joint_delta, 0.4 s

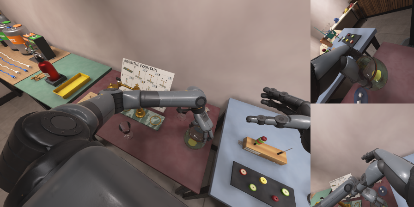R joints -8 69 9 138 -108 30 -101, 449 -96 510, 22 91 -34, 97 -21 7, 96, tips 17 -13 122, 29 106 123, 6 107 125, -18 107 121. L joints 43 36 -55 96 86 -69 -57, 482 3 175, 0 0 -100, 34 94 0, 83, tips 16 3 124, 28 -98 126, 6 -95 125, -13 -41 58. Torso joints 751. Camera 116 40 780, 53 33 -78, 53 -85 0

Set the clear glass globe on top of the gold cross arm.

R497500501501499499499500t500500500 L468577527617431558705485t501475502i499510502m500515499r500500500 T501
